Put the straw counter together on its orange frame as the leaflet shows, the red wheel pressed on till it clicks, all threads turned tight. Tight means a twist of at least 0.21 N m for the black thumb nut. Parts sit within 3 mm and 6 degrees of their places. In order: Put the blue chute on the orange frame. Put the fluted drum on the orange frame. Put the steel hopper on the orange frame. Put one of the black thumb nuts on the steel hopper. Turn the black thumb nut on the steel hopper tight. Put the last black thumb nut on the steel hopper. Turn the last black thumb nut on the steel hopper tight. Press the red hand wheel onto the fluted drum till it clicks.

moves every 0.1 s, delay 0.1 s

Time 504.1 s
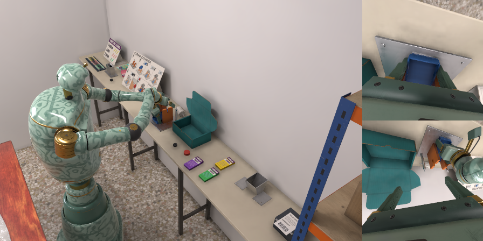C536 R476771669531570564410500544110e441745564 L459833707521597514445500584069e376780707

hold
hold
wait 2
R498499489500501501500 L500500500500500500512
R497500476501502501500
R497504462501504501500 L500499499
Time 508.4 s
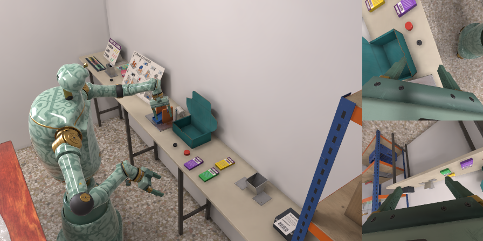C536 R477804529576564512484500599110e403753458 L474793658525593474403526500081e400768700

B505500505
B508500509
B511501513
B514501516
B517501520
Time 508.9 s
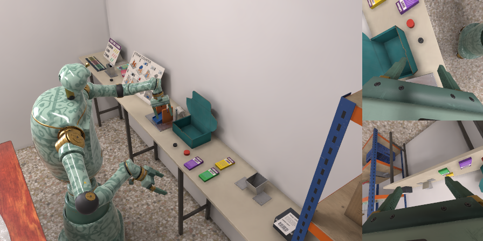C536 R481804533575564514482500598110e409753460 L476793662526593475403526498081e401768702

B520501523
B523501526
B525502528
B527502530
B529502532
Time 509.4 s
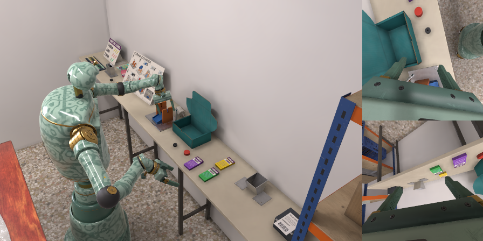C536 R495804547574564521473500596110e430753468 L479793675528593477404526490081e401768709

B530502533
B530502533
B530502534
B530502534
B529502533
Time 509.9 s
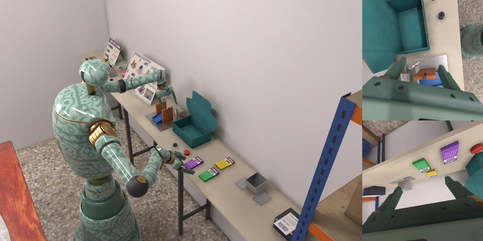C536 R512804566571564528463500593110e458753483 L482793692530593480406526480081e401768718

B528502532
B527502531
B526502529
B524502526
B521501523
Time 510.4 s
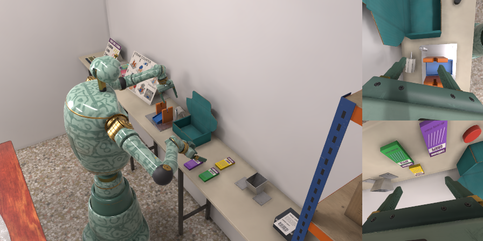C536 R529804591567564537452500587110e484753500 L483793712532593484409526468081e399768727

B518501520
B515501517
B512501513
B509500510
B505500506
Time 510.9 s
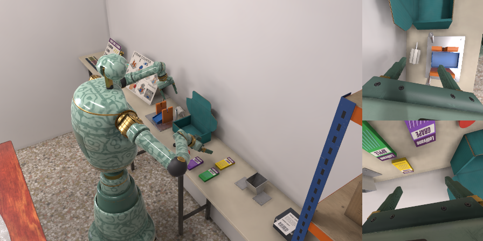C536 R537804606564564542446500584110e498753511 L483793723533593486411526461081e398768732

hold
hold
hold
hold
R503500498500505501500 L505499505498497499480
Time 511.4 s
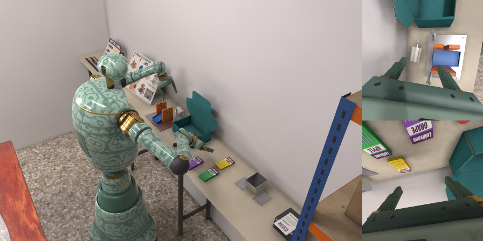C536 R538804608564564542445500583110e500753513 L483793725533593487412526461081e398768733

R507500494499511503500 L510499510496495499500
R519504489498517504500 L519507515495495499500
R533508483498522504500 L526518518496496500500
R543510477498525503500 L524533514499498501500
R547510473498527502500 L518542508502501501500
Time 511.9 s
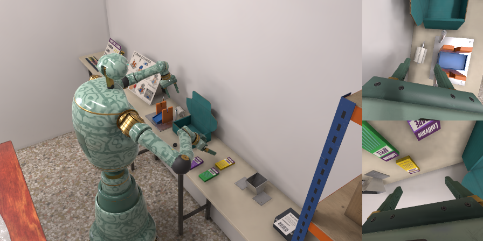C536 R546805604568568526465500594110e502756517 L490796731535592483415524453061e403769730

R545508468498527501500 L510545503504503500500
R544505464498527499500 L505542500504504500500
R541502461498528498500 L503534498504503499500
R538500458498528498500 L503524498503503499500
R536499457498528498500 L502512499
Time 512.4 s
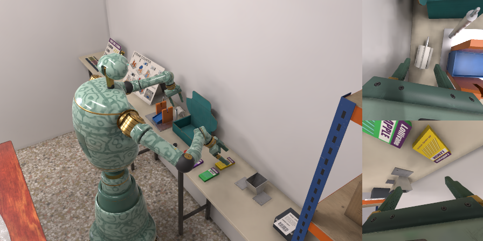C536 R569810587571569489513502599110e506760525 L495817732533593486412524458061e408776724

R535498455498528498500
R535498455499527497500
R534500456499527496500
R533503459499526496500
R529507465500524497500
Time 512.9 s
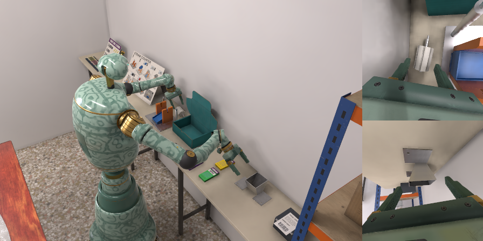C536 R588810565559566455558503581110e510763534 L496820732533593487412526460061e408777723

R520508474500519497500
R512506484500513497500
R505503492500507498500
hold
hold
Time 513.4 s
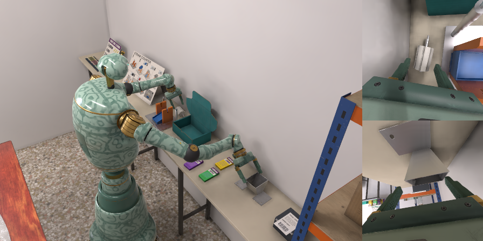C536 R598813553545565439580500560110e513765547 L496820732533593487412525460061e408777723

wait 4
R500500500
hold
hold
hold
L501507498
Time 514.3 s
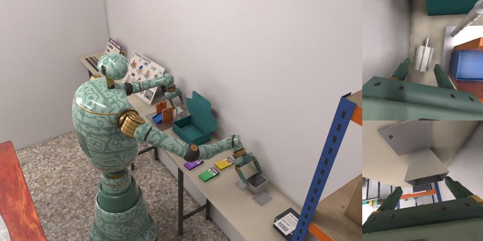C536 R598813553546564439580500560110e513765547 L496820732533593487412525460061e408777723

L503515496500499499500
L506523495
L508525496
L508523497
L506517498
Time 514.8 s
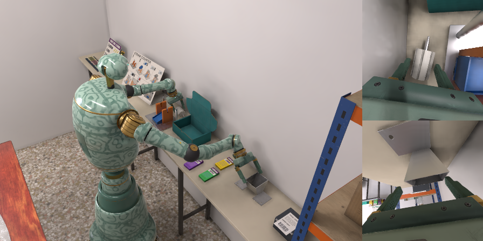C536 R598813553546564439580500560110e513765547 L499830730534593486412526460061e410780720

L503508498
hold
hold
L500501500
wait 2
L500501500500500500476
hold
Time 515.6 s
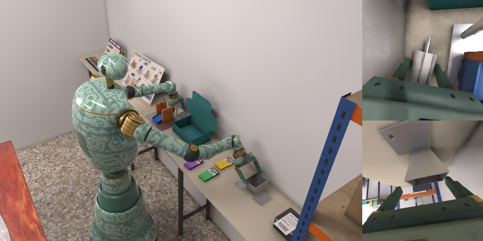C536 R598813553546564439580500560110e513765547 L500833730534593487412526460061e412781718

hold
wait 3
L500490500
L499479499
L498465499501502498500
L495456499502505497500
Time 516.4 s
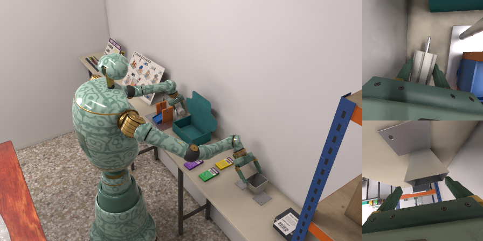C536 R599813553546564439580500560110e513765547 L500829730534593487412526460049e412780719

L492448497503505496500
L488445495503504494500
L483446490504502491500
L477451485505500488500e468500513
L469466479506496485500
